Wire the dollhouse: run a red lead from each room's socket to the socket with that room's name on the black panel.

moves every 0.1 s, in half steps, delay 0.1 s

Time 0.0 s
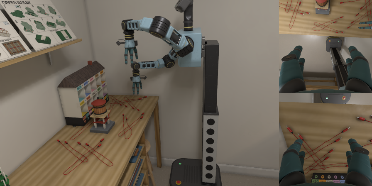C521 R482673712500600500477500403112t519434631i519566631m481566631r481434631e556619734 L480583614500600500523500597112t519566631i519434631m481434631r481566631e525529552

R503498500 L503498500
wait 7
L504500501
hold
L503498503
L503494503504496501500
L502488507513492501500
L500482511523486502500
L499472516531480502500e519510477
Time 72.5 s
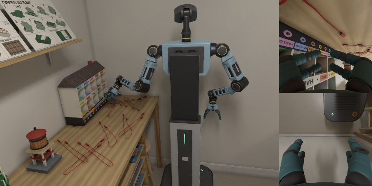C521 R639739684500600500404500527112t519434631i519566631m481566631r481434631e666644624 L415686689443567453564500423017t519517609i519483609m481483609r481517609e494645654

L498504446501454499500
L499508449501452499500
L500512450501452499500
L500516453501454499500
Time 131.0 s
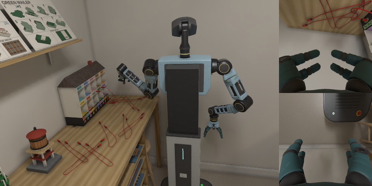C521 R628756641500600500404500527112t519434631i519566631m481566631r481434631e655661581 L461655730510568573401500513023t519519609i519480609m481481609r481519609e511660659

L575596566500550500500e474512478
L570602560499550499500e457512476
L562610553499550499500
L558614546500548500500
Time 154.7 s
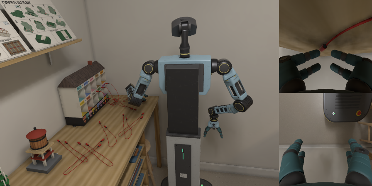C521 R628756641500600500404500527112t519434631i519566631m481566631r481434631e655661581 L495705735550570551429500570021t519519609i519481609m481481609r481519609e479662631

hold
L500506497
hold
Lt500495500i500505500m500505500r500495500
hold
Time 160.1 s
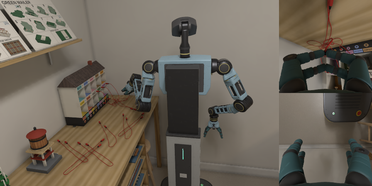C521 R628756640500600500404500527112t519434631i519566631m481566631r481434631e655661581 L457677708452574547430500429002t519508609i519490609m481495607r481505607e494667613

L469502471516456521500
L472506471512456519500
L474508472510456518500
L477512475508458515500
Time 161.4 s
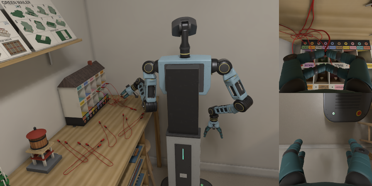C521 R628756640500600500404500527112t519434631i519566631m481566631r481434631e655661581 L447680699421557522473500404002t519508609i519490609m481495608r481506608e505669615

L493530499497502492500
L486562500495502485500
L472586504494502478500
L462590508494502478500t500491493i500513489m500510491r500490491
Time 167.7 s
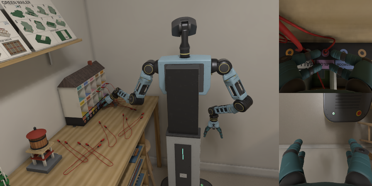C521 R628756641500600500404500527112t519434631i519566631m481566631r481434631e655661581 L398701713421556524471500404019t519518609i519482609m481484609r481517609e481662634

L517490494500500497500i500501500
L536480488498500496500
L562472478497498492500
L583468474497498492500
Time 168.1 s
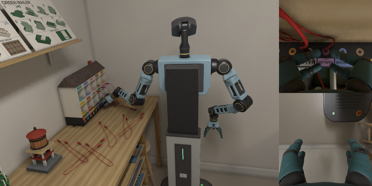C521 R628756641500600500404500527112t519434631i519566631m481566631r481434631e655661581 L402699712421557524471500404018t519517609i519483609m481483609r481517609e482663633

L595472469497498492500
L602480467498498493500
L605488467498498493500
L605492467498498493500
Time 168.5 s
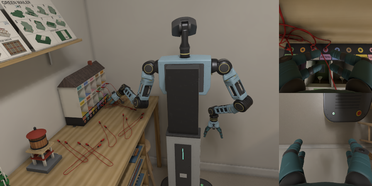C521 R628756641500600500404500527112t519434631i519566631m481566631r481434631e655661581 L417695707424561522472500404018t519517609i519483609m481483609r481517609e489666626

L605492467
L598492469498498496500
L571494477
hold
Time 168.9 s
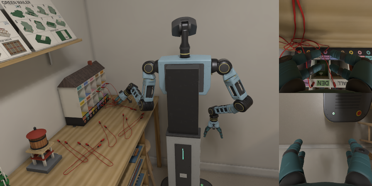C521 R628756641500600500404500527112t519434631i519566631m481566631r481434631e655661581 L434694702426564522472500404018t519517609i519483609m481483609r481517609e499668619

hold
L501500499499500499500
hold
hold
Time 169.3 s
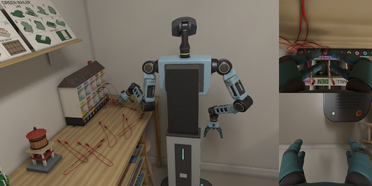C521 R628756641500600500404500527112t519434631i519566631m481566631r481434631e655661581 L437694702426564521473500404018t519517609i519483609m481483609r481517609e501669618

hold
Le479496494
Le436486481
Le393472473
L499500499e366454476
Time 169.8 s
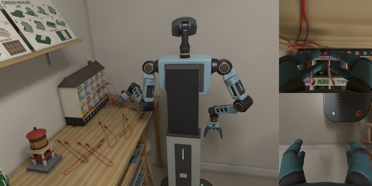C521 R628756641500600500404500527112t519434631i519566631m481566631r481434631e655661581 L437694702426564521473500404018t519517609i519483609m481483609r481517609e498668617

Le359440483
Le361426496
L501500499e369416508
Le377406519
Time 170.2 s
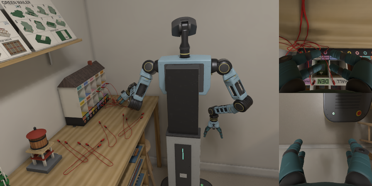C521 R628756640500600500404500527112t519434631i519566631m481566631r481434631e655661581 L437694702426564521473500404018t519517609i519483609m481483609r481517609e476660614

L503500497e388398532
Le398392544
Le412386555
Le427384566
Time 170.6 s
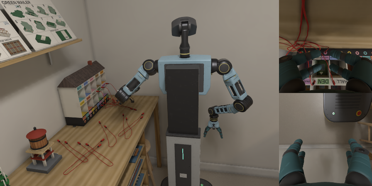C521 R628756641500600500404500527112t519434631i519566631m481566631r481434631e655661581 L437694702426564521473500404018t519517609i519483609m481483609r481517609e457644618

Le441378574
Le458392573
hold
hold
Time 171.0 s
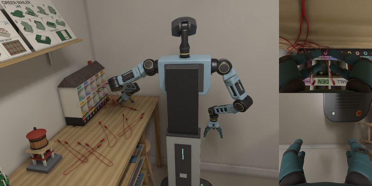C521 R628756641500600500404500527112t519434631i519566631m481566631r481434631e655661581 L437694702426564521472500404018t519517609i519483609m481483609r481517609e446625629

hold
hold
L514496491500492497500t500503500i500498500m500497500r500502500
L532492484500482497500t500504500i500496500m500496500r500504500
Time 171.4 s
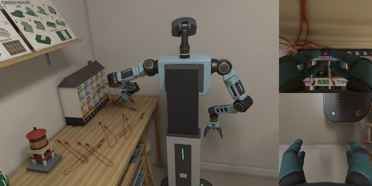C521 R628756641500600500404500527112t519434631i519566631m481566631r481434631e655662581 L437694702426564521473500404018t519517609i519483609m481483609r481517609e445621632

L554488474500470494500
L568484468500460494500
L575482467498456493500
L578482467498452493500
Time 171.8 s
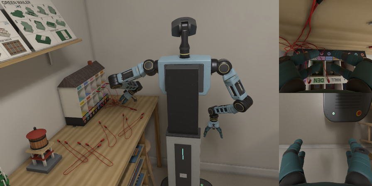C521 R628756641500600500404500527112t519434631i519566631m481566631r481434631e655662581 L444693698426566511486500401025t519521609i519479609m481480609r481521609e447625634

L578484467500452492500e532548530
L580484468500452492500e516498559
L574484468501454493500e502452579
L567482467501452493500e498432584
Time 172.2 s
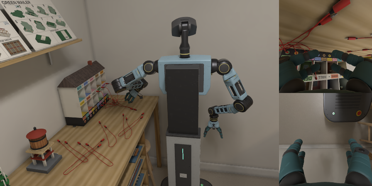C521 R628756640500600500404500527112t519434631i519566631m481566631r481434631e655661581 L457690693429570491513500401026t519521609i519479609m481479609r481521609e452633639

L560484466501450493500e501436572
L557484466503448491500e504450556
L554484469503448491500e508466544
L554484472503450491500e508480529
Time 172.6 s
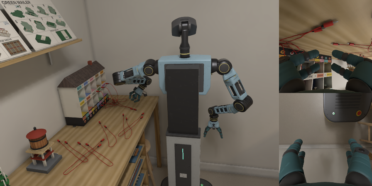C521 R628756641500600500404500527112t519434631i519566631m481566631r481434631e655661581 L468688687436572474538501408026t519521609i519479609m481479609r481521609e452623651

L553488473503450491500e509494520
L552490474504450493500e506498511
L549492477504450493500
L545492479505452494500
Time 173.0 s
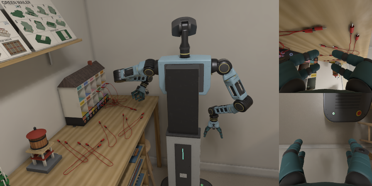C521 R628756641500600500404500527112t519434631i519566631m481566631r481434631e655661581 L477686683449575459563500422026t519521609i519479609m481479609r481521609e453621655

L540492480505452494500
L536494482505452494500
L532494484505452494500
L531496485507452496500
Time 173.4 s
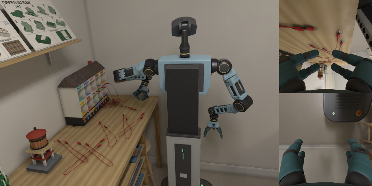C521 R628756641500600500404500527112t519434631i519566631m481566631r481434631e655661581 L485685680464578449581500442026t519521609i519479609m481479609r481521609e453621655

L528498488507452496500
L524500489508452497500
L518500492508452497500
L514502494507452498500
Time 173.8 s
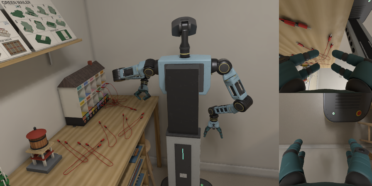C521 R628756641500600500404500527112t519434631i519566631m481566631r481434631e655661581 L490685678480581445594500466026t519521609i519479609m481479609r481521609e451619654

L510504495507452498500
L506506497507452498500
L501508499507454498500
L497508500508454500500
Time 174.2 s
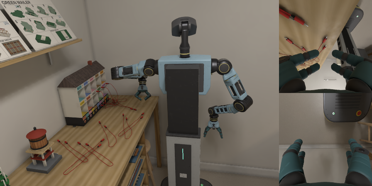C521 R628756641500600500404500527112t519434631i519566631m481566631r481434631e655661581 L492686677496583445600500493026t519521609i519479609m481479609r481521609e449614651

L493512504508452500500
L489512506510452501500
L483516509509452503500
L479518511509454503500
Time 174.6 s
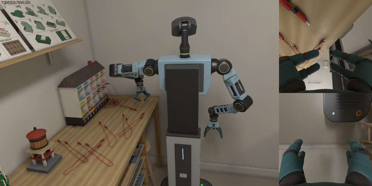C521 R628756641500600500404500527112t519434631i519566631m481566631r481434631e655661581 L491688678510586450598500521026t519521609i519479609m481479609r481521609e447607649

L473520511507454501500
L468522514507454501500
L462524517507452504500
L458526518507452504500
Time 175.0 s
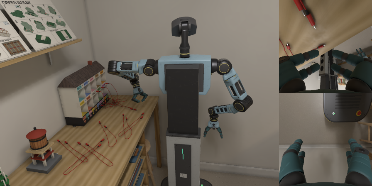C521 R628756641500600500404500527112t519434631i519566631m481566631r481434631e655661581 L488691680522588458589500546026t519521609i519479609m481479609r481521609e446601647

L458526518506456505500
L457524517506462505500
L465520514504472504500
L475514509504480504500
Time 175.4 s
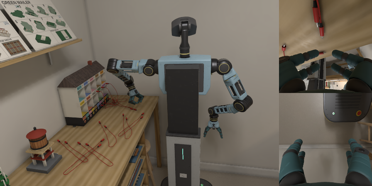C521 R628756641500600500404500527112t519434631i519566631m481566631r481434631e655661581 L481696684530590467574500567026t519521609i519479609m481479609r481521609e445598646

L487508505
hold
hold
hold
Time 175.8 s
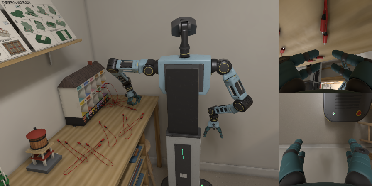C521 R628756641500600500404500527112t519434631i519566631m481566631r481434631e655661581 L477698686531591471568500573026t519521609i519479609m481479609r481521609e445598645

L503526494500506500500
L504552493500510500500
L505566491500512500500
L503560494500510500500
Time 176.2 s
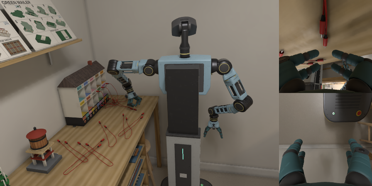C521 R628756641500600500404500527112t519434631i519566631m481566631r481434631e655661581 L478703685530591470570500571026t519521609i519479609m481479609r481521609e445601646

L501542496
L501528496
L501514496503502500500
hold
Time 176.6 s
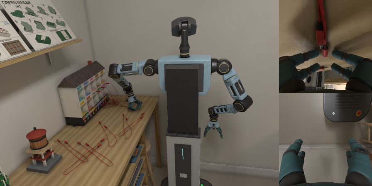C521 R628756641500600500404500527112t519434631i519566631m481566631r481434631e655661581 L478710685529590469573500569025t519521609i519479609m481479609r481521609e446609647

hold
Lt500496501i500504501m500505500r500495500
hold
Lt500496501m500505500
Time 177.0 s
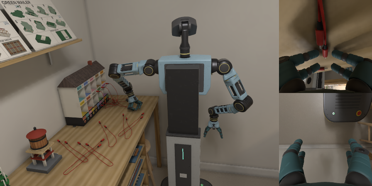C521 R628756640500600500404500527112t519434631i519566631m481566631r481434631e655661581 L478710685529591470573499568023t519519609i519480608m481481609r481519609e446608647

Lt500496501i500504501m500505500r500495500
Lt500495500i500504501m500505500r500495500
Li500504501m500505500r500495500
Lt500496501i500504501m500505500r500495500
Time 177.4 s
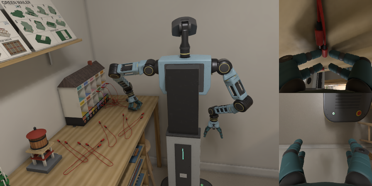C521 R628756640500600500404500527112t519434631i519566631m481566631r481434631e655661581 L478710685529591470573499568012t519514608i519485608m481487609r481514609e446608647

Lt500496501i500504501m500505500r500495500
Lt500500501i500502501m500505500r500495500
Li500499500m500505500r500495500
Lt500502500i500498500m500505500r500495500
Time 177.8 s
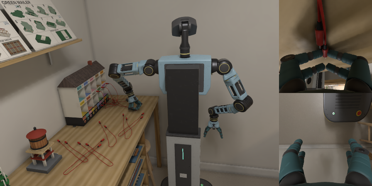C521 R628756640500600500404500527112t519434631i519566631m481566631r481434631e655661581 L478710685529591470573499568007t519511609i519487609m481492609r481508609e446608647

Lt500498499i500503499m500502498r500498498
Lt500495498i500507497m500505495r500495495
Lt500493496i500510495m500508492r500493492
L501500496t500494497r500493494
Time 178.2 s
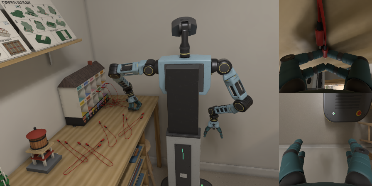C521 R628756640500600500404500527112t519434631i519566631m481566631r481434631e655661581 L478710685529591470573499568006t518510608i519488608m481494608r481506608e446608647

L501492496
L500484497m500506495
L501470499
L501458499t500496498i500505497m500504497r500496497
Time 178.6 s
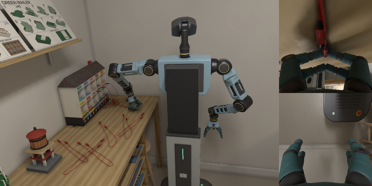C521 R628756641500600500404500527112t519434631i519566631m481566631r481434631e655661581 L478709684529591470573499568005t519510608i519489608m481495607r481506607e446608647

L503450497t500498499i500503499m500502499r500498499
L503450497
L501464499
Li500504497
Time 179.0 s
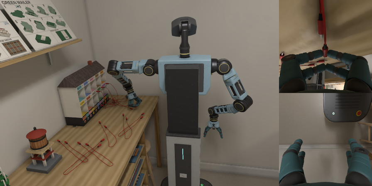C521 R628756641500600500404500527112t519434631i519566631m481566631r481434631e655661581 L478702684529591470573499568006t519510609i519488609m481494608r481506608e446602646

hold
hold
hold
hold
L501496499500508500500
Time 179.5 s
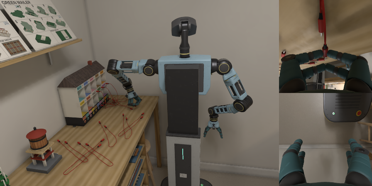C521 R628756641500600500404500527112t519434631i519566631m481566631r481434631e655661581 L478700685529591469573499568006t519510609i519488609m481494608r481506608e445600646

L501494499500518500500
L503492503500532500500
L503492506500542500500
L503490508500546500500
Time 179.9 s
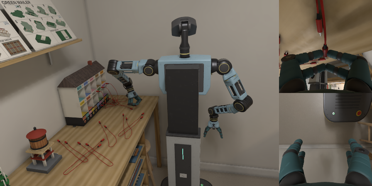C521 R628756641500600500404500527112t519434631i519566631m481566631r481434631e655661581 L478700685527591467578499562006t519510609i519488609m481494608r481506608e446601646

L503490511500548500500
L505490513500550503500
L506490514501550501500
L508490515501550501500
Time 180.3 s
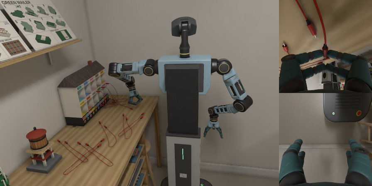C521 R628756641500600500404500527112t519434631i519566631m481566631r481434631e655661581 L478698687517591461592499539006t519510609i519488609m481494608r481506608e446607648

L509490517500548500500
L509492520500548500500
L509492520500550500500
L509492522501550501500
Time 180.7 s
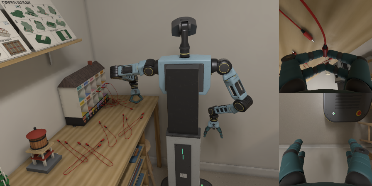C521 R628756641500600500404500527112t519434631i519566631m481566631r481434631e655661581 L479697690505591458599499511006t519510609i519488609m481494608r481506608e448613650

L511492524501550501500
L512494525500548500500
L512494525500548500500
L512496525500550500500
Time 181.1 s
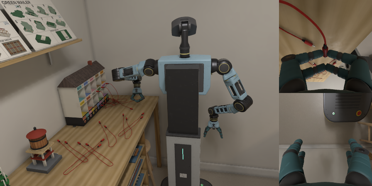C521 R628756641500600500404500527112t519434631i519566631m481566631r481434631e655661581 L480696694493591459598499482006t519510609i519488609m481494608r481506608e451619653

L512494528501550501500
L512496528501550501500
L514496529501548501500
L512498531500548500500
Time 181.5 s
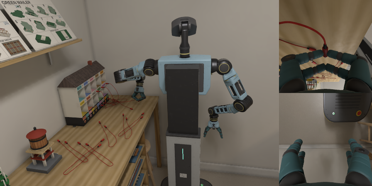C521 R628756641500600500404500527112t519434631i519566631m481566631r481434631e655661581 L481695699482591462590500456006t519510609i519488609m481494608r481506608e455623656

L512498531500550500500
L511498532500550500500
L511498532501550501500
L511500532501548501500
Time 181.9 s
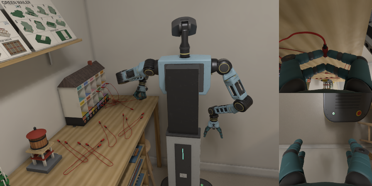C521 R628756641500600500404500527112t519434631i519566631m481566631r481434631e655661581 L483695705472591469573499432006t519510609i519488609m481494608r481506608e458626660

L511502532501548501500e513502518
L509504531500550500500
L509504531501550499500
L509504531501550499500i500505496m500503498r500497498
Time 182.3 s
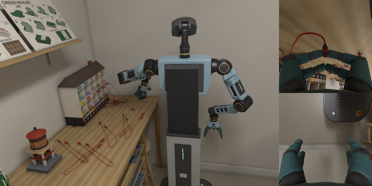C521 R628756641500600500404500527112t519434631i519566631m481566631r481434631e655661581 L484696710464591478552500414006t519510609i519488609m481494608r481506608e461627663

L509504531501548499500t500498499i500504497m500502498r500498498
L507506531501548501500
L507508531501550501500
L505510530501550501500
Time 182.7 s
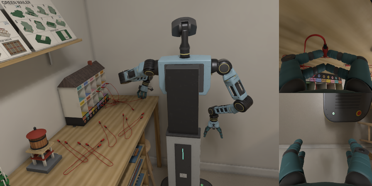C521 R628756641500600500404500527112t519434631i519566631m481566631r481434631e655662581 L486697716460591489526499403006t519510609i519488608m481494608r481506608e462628664

L505510530500550500500
L504510528500550500500
L502512527501548499500
L499512524501544499500
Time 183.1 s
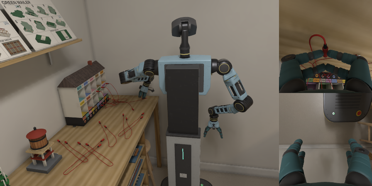C521 R628756641500600500404500527112t519434631i519566631m481566631r481434631e655662581 L486699722458591501497499400006t519510609i519488608m481494608r481507607e463628665

L498512520501538499500
L498510514500530500500
L499506507501522501500
L500502503
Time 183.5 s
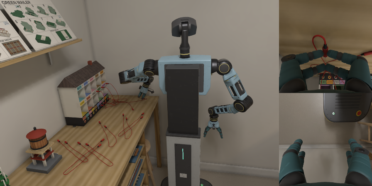C521 R628756641500600500404500527112t519434631i519566631m481566631r481434631e655662581 L486701726460591511474500403006t519510609i519488608m481494608r481506607e462627664

hold
hold
hold
L478520506
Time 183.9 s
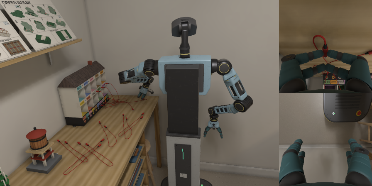C521 R628756641500600500404500527112t519434631i519566631m481566631r481434631e655662581 L486701727460591513469500405006t519510609i519488608m481494608r481507607e461627664

L454538514
L429546523500502500500
L417536526t500497498i500505497m500504498r500497498
L419522525t500496497i500506496m500505497r500496497
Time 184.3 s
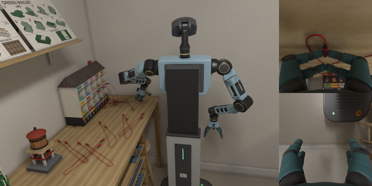C521 R628756641500600500404500527112t519434631i519566631m481566631r481434631e655662581 L478707730460591513469500405006t519510609i519488608m481494608r481506607e462628663

L427512522t500495497i500507495r500495496
L445506517i500508495m500506496r500494496
L461504512t500496498i500506496m500505497r500495497
L478502506t500499499i500502499m500501499r500498499
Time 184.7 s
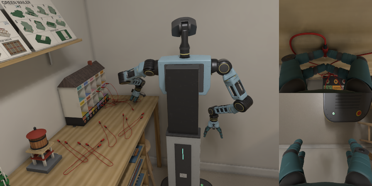C521 R628756641500600500404500527112t519434631i519566631m481566631r481434631e655661581 L467710733460591513468500405004t519510608i519489608m481495607r481506607e461628663

Lt500502500i500499500m500499500r500501500
L496500499t500504500i500496500m500496500r500504500
Lt500505500i500495500m500495500r500506500
Lt500512500i500488500m500487500r500512500
